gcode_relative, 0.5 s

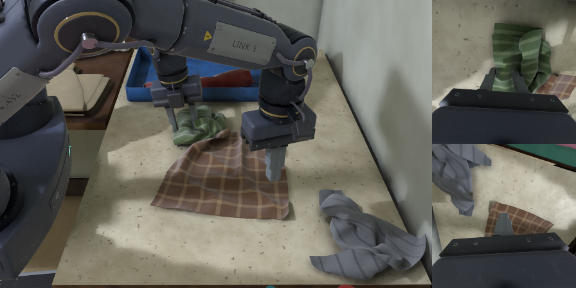R 564 -135 119, 0 0 -100, -98 -21 0, 0. L 426 181 16, 15 -2 -99, 98 -12 15, 39. Base. Camera 398 -712 611, 9 80 -59, 99 -11 0

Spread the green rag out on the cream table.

T1 G91 G1 X0.0 Y0.0 Z0.0 A0.0 B0.0 C0.0 S3.5
T2 G91 G1 X0.1 Y0.1 Z-0.6 A0.0 B-0.2 C0.0 S26.1
